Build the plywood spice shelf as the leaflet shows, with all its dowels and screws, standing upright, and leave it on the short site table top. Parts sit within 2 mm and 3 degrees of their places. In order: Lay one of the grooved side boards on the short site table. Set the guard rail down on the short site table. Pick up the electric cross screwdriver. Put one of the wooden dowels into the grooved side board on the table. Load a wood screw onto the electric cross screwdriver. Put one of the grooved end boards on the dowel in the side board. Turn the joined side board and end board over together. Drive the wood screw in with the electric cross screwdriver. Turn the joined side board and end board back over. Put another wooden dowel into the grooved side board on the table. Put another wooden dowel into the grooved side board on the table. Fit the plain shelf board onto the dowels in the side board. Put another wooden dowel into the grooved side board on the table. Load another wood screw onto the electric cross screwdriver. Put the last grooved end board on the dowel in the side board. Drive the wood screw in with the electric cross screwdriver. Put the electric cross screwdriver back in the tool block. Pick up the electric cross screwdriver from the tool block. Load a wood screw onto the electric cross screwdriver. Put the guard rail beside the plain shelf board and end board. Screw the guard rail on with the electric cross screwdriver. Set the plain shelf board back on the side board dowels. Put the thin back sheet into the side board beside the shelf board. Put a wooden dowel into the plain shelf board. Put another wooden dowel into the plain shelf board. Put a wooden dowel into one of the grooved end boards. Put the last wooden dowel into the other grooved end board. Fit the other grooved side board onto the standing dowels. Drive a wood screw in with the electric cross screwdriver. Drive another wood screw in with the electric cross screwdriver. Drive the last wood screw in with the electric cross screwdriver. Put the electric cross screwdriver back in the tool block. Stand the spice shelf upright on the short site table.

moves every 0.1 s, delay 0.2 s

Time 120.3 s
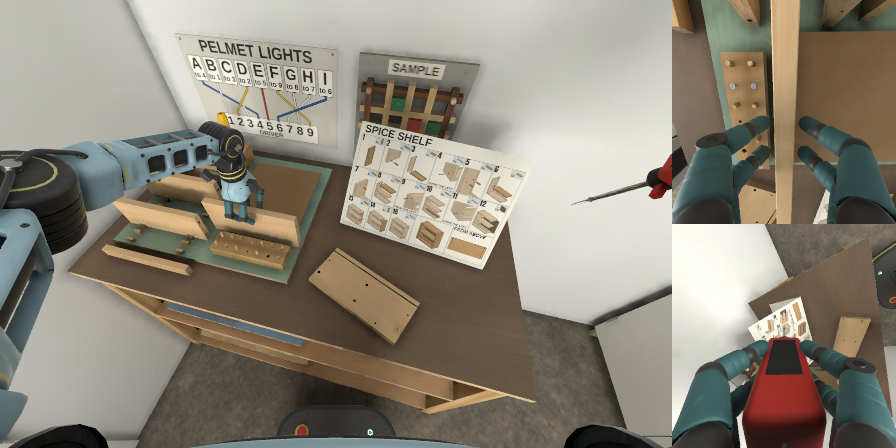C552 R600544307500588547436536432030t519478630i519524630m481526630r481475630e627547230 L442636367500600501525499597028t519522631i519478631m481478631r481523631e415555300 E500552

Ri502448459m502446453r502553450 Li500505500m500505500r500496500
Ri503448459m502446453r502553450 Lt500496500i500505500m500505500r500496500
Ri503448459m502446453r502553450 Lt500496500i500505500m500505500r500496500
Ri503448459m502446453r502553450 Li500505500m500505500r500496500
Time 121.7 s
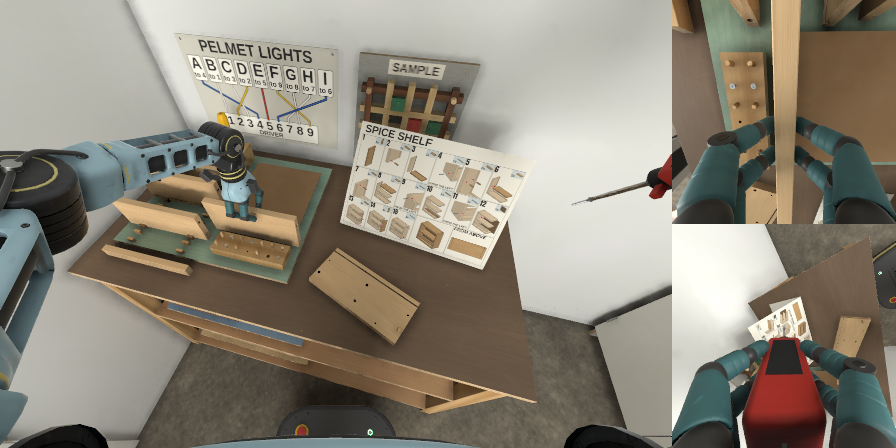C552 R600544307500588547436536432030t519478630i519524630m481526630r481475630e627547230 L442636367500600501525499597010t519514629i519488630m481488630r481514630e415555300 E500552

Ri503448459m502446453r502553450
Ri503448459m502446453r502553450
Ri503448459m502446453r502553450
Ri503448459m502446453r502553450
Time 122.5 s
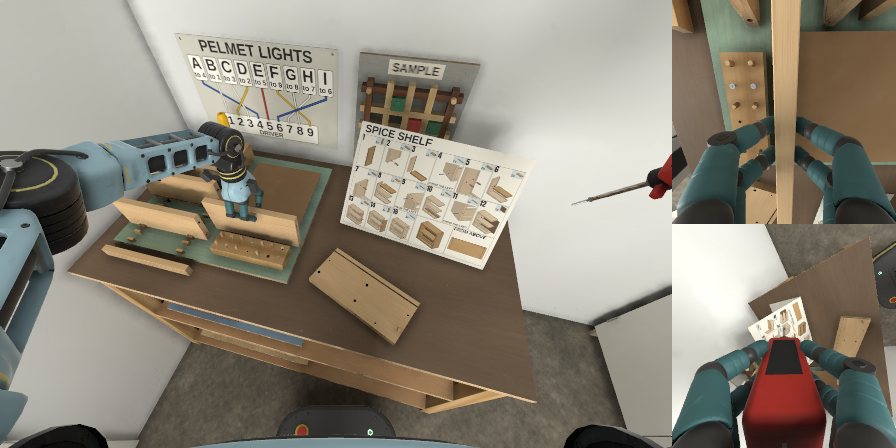C552 R600544307500588547436536432030t519478630i519524630m481526630r481475630e627547230 L442636367500600501525499597010t519514629i519488630m481488630r481514630e415555300 E500552

Ri503448459m502446453r502553450
Ri503448459m502446453r502553450
Ri503448459m502446453r502553450
Ri503448459m502446453r502553450
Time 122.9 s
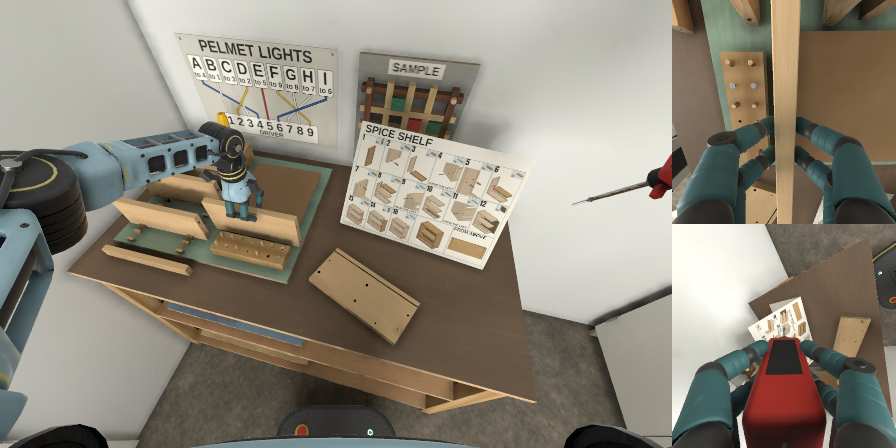C552 R600544307500588547436536432030t519478630i519524630m481526630r481475630e628547230 L442636367500600501525499597010t519514629i519488630m481488630r481514630e415555300 E500552

Ri503448459m502446453r502553450
Ri503448459m502446453r502553450 L499497499
Ri503448459m502446453r502553450 L499493498
Ri503448459m502446453r502553450 L499485498
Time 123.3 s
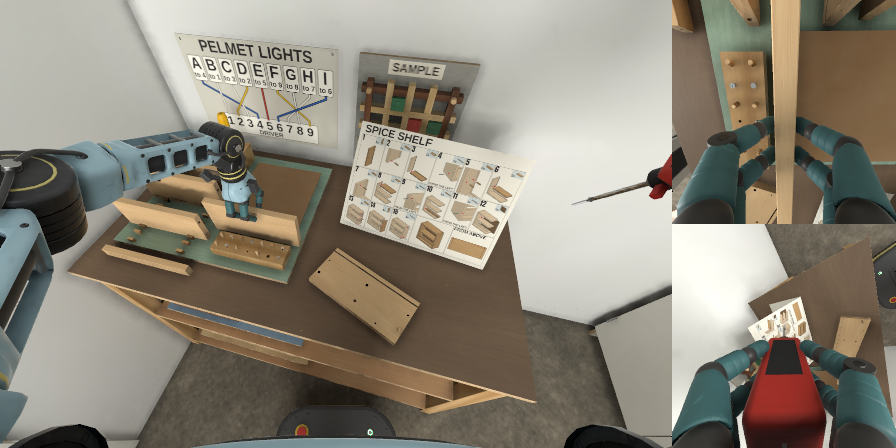C552 R600544307500588547436536432030t519478630i519524630m481526630r481475630e628547230 L442636367500600501525499597010t519514629i519488630m481488630r481514630e415555300 E500552

Ri503448459m502446453r502553450 L499474498
Ri503448459m502446453r502553450 L499462499e496480498
Ri503448459m502446453r502553450 L499452499e496475498
Ri503448459m502446453r502553450 L499446499
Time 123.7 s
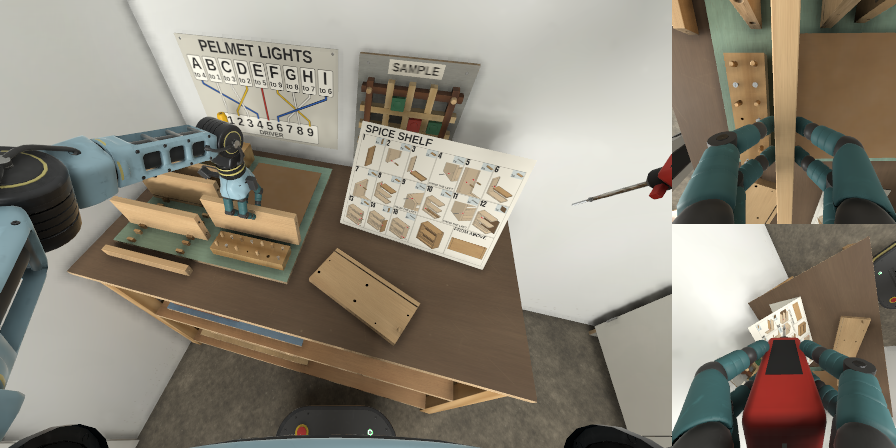C552 R600544307500588547436536432030t519478630i519524630m481526630r481475630e627547230 L442634367500600501525499597010t519514629i519488630m481488630r481514630e414553299 E500552

Ri503448459m502446453r502553450 L499443498
Ri503448459m502446453r502553450 L499445498
Ri503448459m502446453r502553450 L499453499
Ri503448459m502446453r502553450 L499465499
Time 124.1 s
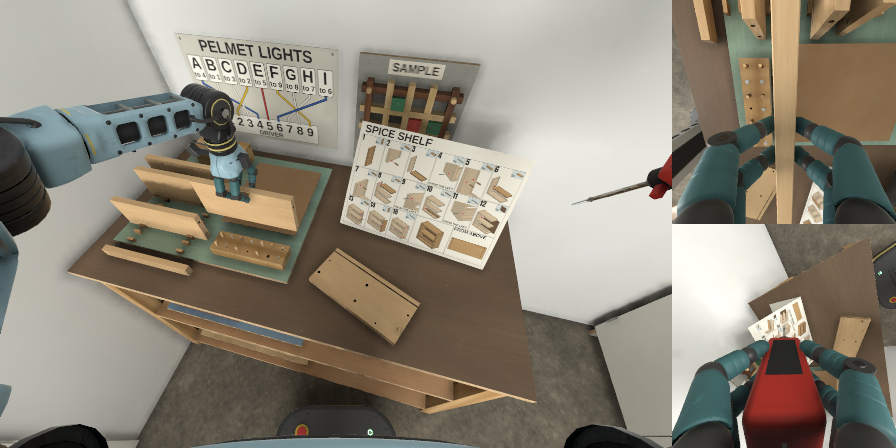C552 R600544307500588547436536432030t519478630i519524630m481526630r481475630e627547230 L442618367500600501525499597010t519514629i519488630m481488630r481514630e412544298 E500552

Ri503448459m502446453r502553450 L499480499
Ri503448459m502446453r502553450 Lt500465476
Ri503448459m502446453r502553450 L499496498
Ri503448459m502446453r502553450
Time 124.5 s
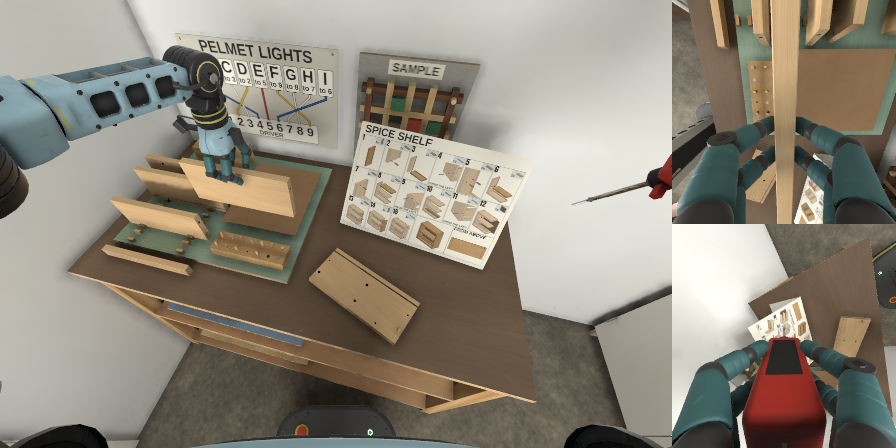C552 R600544307500588547436536432030t519478630i519524630m481526630r481475630e627547230 L442603367500600501525499597010t519514629i519488630m481488630r481514630e411538297 E500552

Ri503448459m502446453r502553450
Ri503448459m502446453r502553450 B499499502
Ri503448459m502446453r502553450 B495493511
Ri503448459m502446453r502553450 B489482525
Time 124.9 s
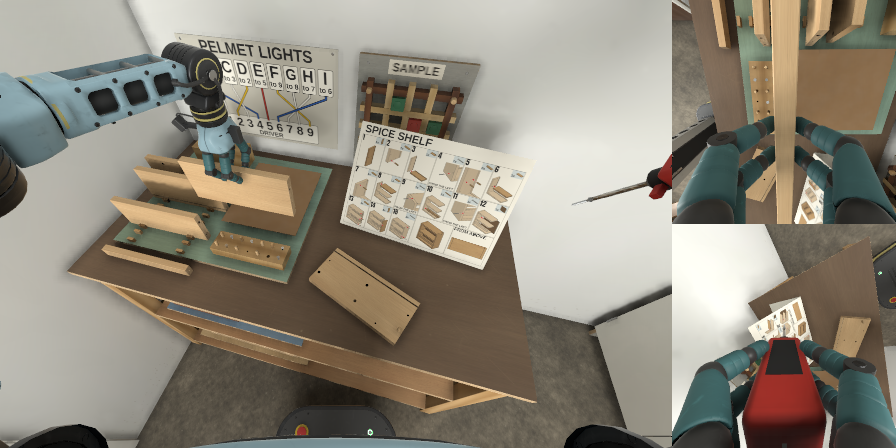C552 R600544307500588547436536432030t519478630i519524630m481526630r481475630e628547230 L442602367500600501525499597010t519514629i519488630m481488630r481514630e411538297 E500552

Ri503448459m502446453r502553450 B483470541
Ri503448459m502446453r502553450 B479461554
Ri503448459m502446453r502553450 B475454564
Ri503448459m502446453r502553450 B473449570
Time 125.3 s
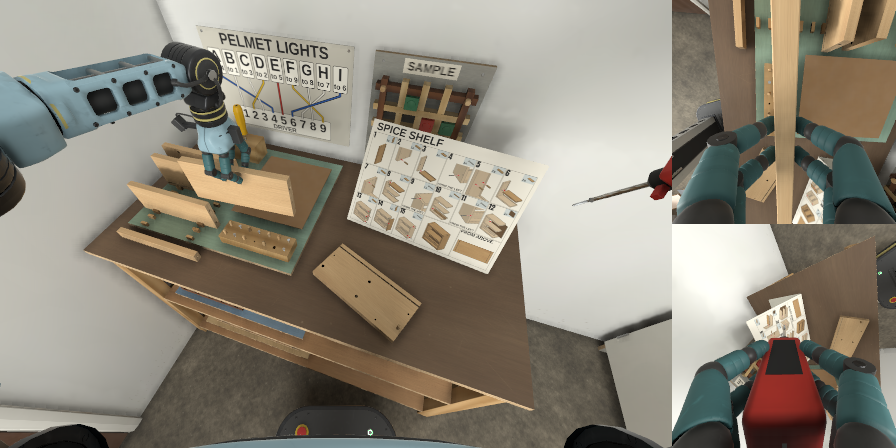C552 R601544306500588547436536432030t519478630i519524630m481526630r481475630e629547229 L443603367500600501525499597010t519514629i519488630m481488630r481514630e413538295 E500552

Ri503448459m502446453r502553450 B472448572
Ri503448459m502446453r502553450 B473450570
Ri503448459m502446453r502553450 B475455563
Ri503448459m502446453r502553450 B480463552
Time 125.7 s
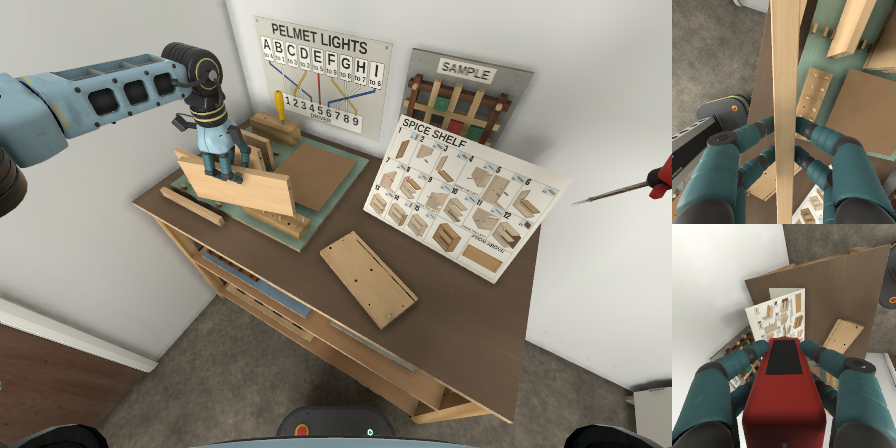C552 R600544307500588547436536432030t519478630i519524630m481526630r481475630e625547229 L442602367500600501525499597010t519514629i519488630m481488630r481514630e410538301 E500552

Ri503448459m502446453r502553450 B485473539
Ri503448459m502446453r502553450 B491484523
Ri503448459m502446453r502553450 B496494509
Ri503448459m502446453r502553450
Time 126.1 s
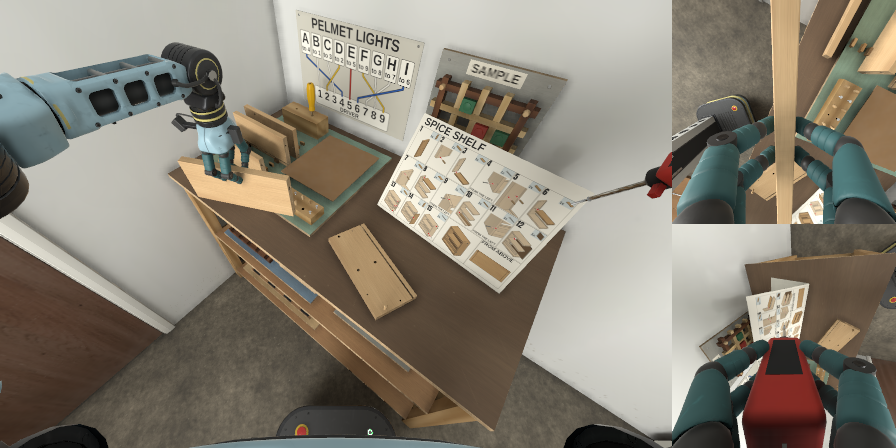C552 R600545307500588547436536432030t519478630i519524630m481526630r481475630e626547232 L441602368500600501525499597010t519514629i519488630m481488630r481514630e410539298 E500552

Ri503448459m502446453r502553450
Ri503448459m502446453r502553450 Lt500466477i500548450m500548450r500451451
Ri503448459m502446453r502553450
Ri503448459m502446453r502553450
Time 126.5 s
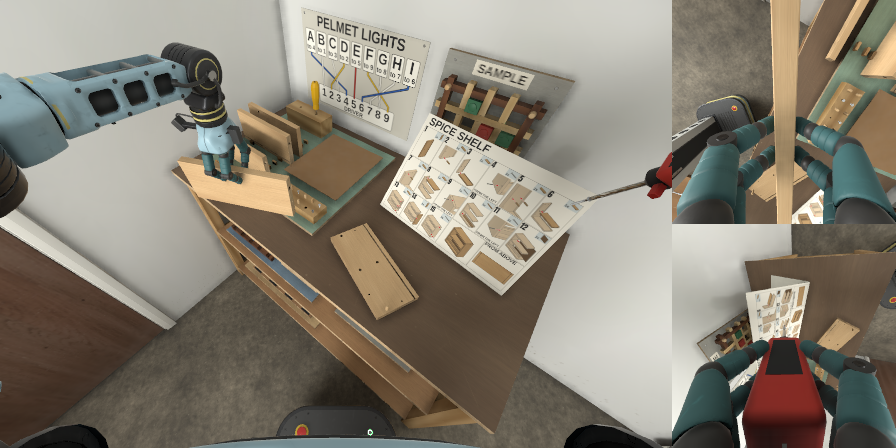C552 R600544307500588547436536432030t519478630i519524630m481526630r481475630e628546230 L442603367500600501525499597010t519514629i519488630m481488630r481514630e412538296 E500552

Ri503448459m502446453r502553450
Ri503448459m502446453r502553450
Ri503448459m502446453r502553450
Ri503448459m502446453r502553450
